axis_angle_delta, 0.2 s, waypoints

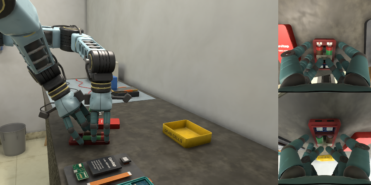R 441 67 897, 53 4 -85, -8 100 0, 76, tips 19 -46 131, 19 46 131, -19 10 131, -19 -10 131. L 483 70 893, 0 0 -100, 8 -100 0, 66, tips 19 41 131, 19 -41 131, -19 -41 131, -19 41 131. Base. Camera 561 -544 1178, 6 97 -24, 100 -5 5

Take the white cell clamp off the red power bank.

right position: 0.0 0.0 0.0; gripper: 7.6; thumb: 0.0 -0.1 0.0; index: 0.0 0.0 0.0; middle: 0.0 0.0 0.0; ring: 0.0 0.0 -0.1
left position: 0.0 0.0 0.0; rotation: -0.10 0.21 -0.97 0.3; thumb: 0.0 0.0 0.0; index: 0.0 0.0 0.0; middle: 0.0 0.0 0.0; ring: 0.0 0.0 0.0
